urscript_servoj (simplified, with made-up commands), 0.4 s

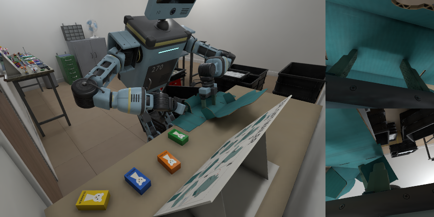R joints 88 64 -84 120 -62 37 -64, 401 -128 36, -1 84 -54, -100 -1 0, 0. L joints 100 17 -84 105 -118 94 -94, 464 14 16, 18 0 -98, -1 100 0, 88. Torso joints 376. Base. Camera 870 -717 478, -64 58 -50, 69 72 -5
right: servoj([1.5439, 1.1177, -1.4594, 2.0860, -1.0778, 0.6512, -1.1101])
right: rq_move(255)
left: servoj([1.7448, 0.2886, -1.4609, 1.8263, -2.0586, 1.6488, -1.6415])
left: rq_move(51)
set_torso([0.376])
set_base([0.000, 0.000, 0.0000])

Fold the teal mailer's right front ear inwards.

right: servoj([1.5733, 0.8727, -1.4414, 1.9182, -1.0436, 0.8504, -1.2081])
right: rq_move(254)
left: servoj([1.7316, 0.2932, -1.4659, 1.8234, -2.0650, 1.6298, -1.6445])
set_base([0.000, 0.000, 0.0001])
